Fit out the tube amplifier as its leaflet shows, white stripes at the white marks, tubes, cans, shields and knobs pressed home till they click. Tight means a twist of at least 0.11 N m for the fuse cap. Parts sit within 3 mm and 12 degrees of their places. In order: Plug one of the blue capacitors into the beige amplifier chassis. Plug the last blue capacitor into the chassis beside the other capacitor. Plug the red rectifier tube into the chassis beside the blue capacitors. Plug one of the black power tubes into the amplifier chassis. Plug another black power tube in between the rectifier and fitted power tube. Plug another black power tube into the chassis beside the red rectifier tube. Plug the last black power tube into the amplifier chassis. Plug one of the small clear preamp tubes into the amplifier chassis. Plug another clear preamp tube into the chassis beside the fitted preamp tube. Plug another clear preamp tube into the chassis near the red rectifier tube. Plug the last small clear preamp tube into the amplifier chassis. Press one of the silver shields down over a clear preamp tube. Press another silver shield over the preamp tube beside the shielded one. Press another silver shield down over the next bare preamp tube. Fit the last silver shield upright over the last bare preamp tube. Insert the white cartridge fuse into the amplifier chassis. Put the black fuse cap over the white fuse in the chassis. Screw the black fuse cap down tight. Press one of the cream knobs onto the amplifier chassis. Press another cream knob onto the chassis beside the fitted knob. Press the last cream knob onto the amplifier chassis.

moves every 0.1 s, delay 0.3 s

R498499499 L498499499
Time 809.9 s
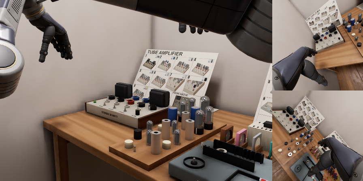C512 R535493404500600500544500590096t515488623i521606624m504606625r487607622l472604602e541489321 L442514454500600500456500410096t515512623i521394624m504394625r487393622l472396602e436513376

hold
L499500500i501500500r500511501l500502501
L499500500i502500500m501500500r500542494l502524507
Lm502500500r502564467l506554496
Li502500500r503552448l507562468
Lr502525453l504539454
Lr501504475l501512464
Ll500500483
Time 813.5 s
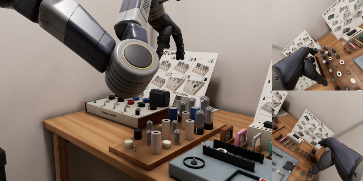C512 R605493375500600500569500573096t515488623i521606624m504606625r487607622l472604602e585489294 L531514451500600500431500427096t515512623i524395624m506394625r490460566l479461560e502513378

L523458512513504482500e513467482
L523452513514502480500e511462479
L519451513514499480500e508460478
L512456513512498483500e506460479
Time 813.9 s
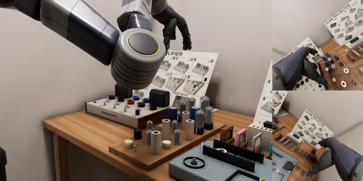C512 R605493375500600500569500572096t515488623i521606624m504606625r487607622l472604602e585489294 L539503456517598511429520432096t515512623i524395624m506394625r490460566l479461560e507502373

L506464511510497486500e503465483
L502473508507496489500e500475487
L500485504504497493500e498486491
L499494501
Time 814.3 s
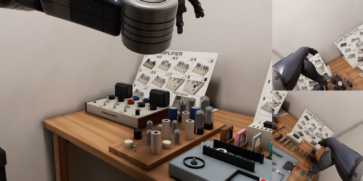C512 R605493375500600500569500572096t515488623i521606624m504606625r487607622l472604602e586489294 L548482462542586529440550438096t515512623i524395624m506394625r490460566l479461560e509485364

hold
L498500500
hold
hold
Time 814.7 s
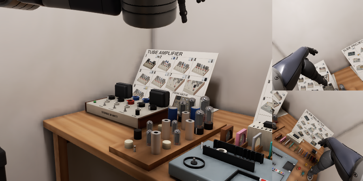C512 R605493375500600500569500572096t515488623i521606624m504606625r487607622l472604602e585489294 L549476464548581535446558439096t515512623i524395624m506394625r490460566l479461560e509481362

hold
L497499500
hold
L497499500
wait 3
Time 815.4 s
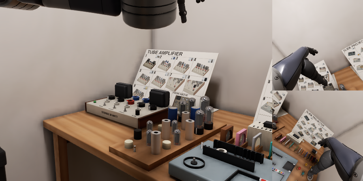C512 R605493375500600500569500572096t515488623i521606624m504606625r487607622l472604602e585489294 L549476464548581535446558439096t515512623i524395624m506394625r490460566l479461560e509481362

L498498500
L497495502501499499500
L496491505503498498500e501505504
L495486508504497497500e502508508
L494481511504497497500e504509513
L494477512506497496500e504510515
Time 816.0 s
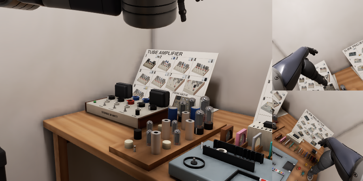C512 R605493375500600500569500572096t515488623i521606624m504606625r487607622l472604602e585489294 L548474465548579537448560440096t515512623i524395624m506394625r490460566l479461560e509481362

L493473512507496495500e504512517
L492470511508495495500e503514519
L493467510509495494500e502516522
L493464509510496494500e502518525
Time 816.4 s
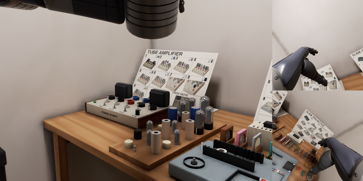C512 R605493375500600500569500572096t515488623i521606624m504606625r487607622l472604602e585489294 L546464470551573547455568443096t515512623i524395624m506394625r490460566l479461560e511486369

L494464507511497494500e501519528
L496464503512498495500e499520530
L499466499513498495500e496522531
L502469495513499496500e494523533
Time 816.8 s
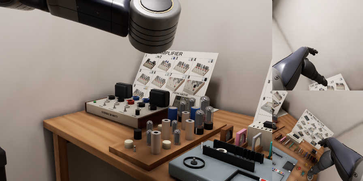C512 R605493375500600500569500572096t515488623i521606624m504606625r487607622l472604602e585489294 L544448475553560560465580451096t515512623i524395624m506394625r490460566l479461560e512493380

L505472491512501496500e492522535
L508475488511503496500e489520536
L511480484511504497500e486519537
L514486482509506498500e485516537
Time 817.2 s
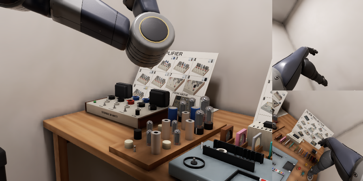C512 R605493375500600500569500572096t515488623i521606624m504606625r487607622l472604602e585489294 L546434473555544571470590467096t515512623i524395624m506394625r490460566l479461560e510502394

L518494480507508500500e482516538
L521503480506508501500e479515537
L523513480505509503500e476515535
L523522481502510505500e474513534
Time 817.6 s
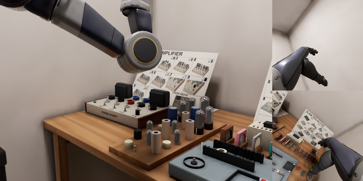C512 R605493375500600500569500572096t515488623i521606624m504606625r487607622l472604602e585489294 L553427465562533571470594482096t515512623i524395624m506394625r490460566l479461560e503509411

L521527481499511505500e474509533
L517525480497512505500e474503535
L510519479494513504500e475494538
L504515478492513505500e475486541
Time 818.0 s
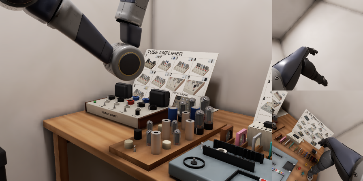C512 R605493375500600500569500572096t515488623i521606624m504606625r487607622l472604602e585489294 L564436456569535563462592490096t515512623i524395624m506394625r490460566l479461560e492515426

L500519479491512507500e473480541
L497527483489509510500e470478539
L494537489488507514500e468477536
L490546494488504516500e465477532
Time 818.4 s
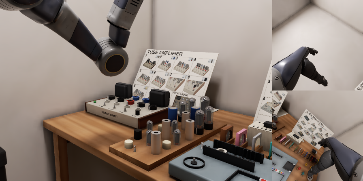C512 R605493375500600500569500572096t515488623i521606624m504606625r487607622l472604602e585489294 L568446446576547545453587488096t515512623i524395624m506394625r490460566l479461560e481510443

L485553500487500518500e463478528
L480556506486498519500e463478523
L475557510486495519500e463479519
L470557512487492519500e465480515
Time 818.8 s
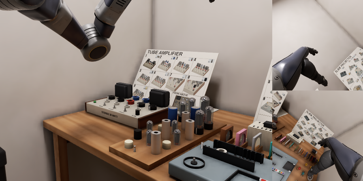C512 R605493375500600500569500572096t515488623i521606624m504606625r487607622l472604602e585489294 L564467443564571530433570476096t515512623i524395624m506394625r490460566l479461560e466500457

L466555514487491518500e466481511
L463551514487490517500e468482508
L462546513488489517500e472483506
L462540512490488515500e475484504
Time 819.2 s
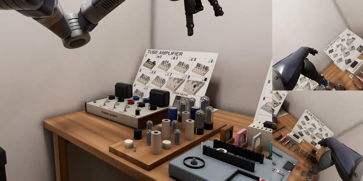C512 R605493375500600500569500573096t515488623i521606624m504606625r487607622l472604602e585489294 L551494448538591519421542456096t515512623i524395624m506394625r490460566l479461560e449492464

L464534510491489513500e478486502
L467529508492490512500e482490501
L471524506494491510500e484491501
L476518504495493507500e487491500
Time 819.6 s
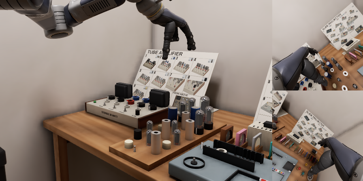C512 R605493375500600500569500572096t515488623i521606624m504606625r487607622l472604602e585489294 L534513453514599508424516437096t515512623i524395624m506394625r490460566l479461560e437486466

L482512502497495505500e491493500
L489507501498497504500
L495502500
hold
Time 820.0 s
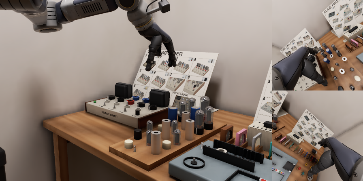C512 R605493375500600500569500573096t515488623i521606624m504606625r487607622l472604602e585489294 L523522455502600501430502428096t515512623i524395624m506394625r490460566l479461560e431482466

hold
hold
hold
L500499500
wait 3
